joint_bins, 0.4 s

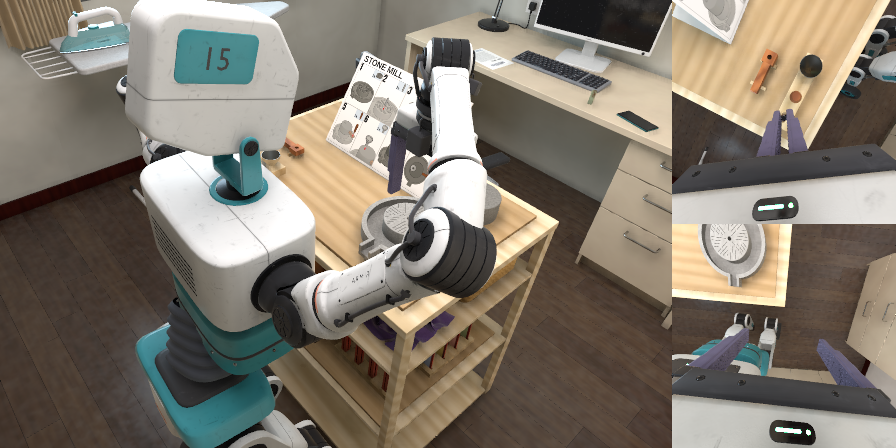R joints -11 140 56 99 -32 106 -131, 302 -218 1222, 0 0 -100, 0 -100 0, 128. L joints 134 84 -116 69 101 -102 -64, 401 596 1008, 16 -20 -97, -78 -62 0, 11. Torso joints 313. Base. Camera -256 -682 1780, 48 59 -65, 80 -60 4

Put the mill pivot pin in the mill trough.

128 128 128 128 128 128 128 255 126 116 143 162 142 122 160 0 128 128 128 128
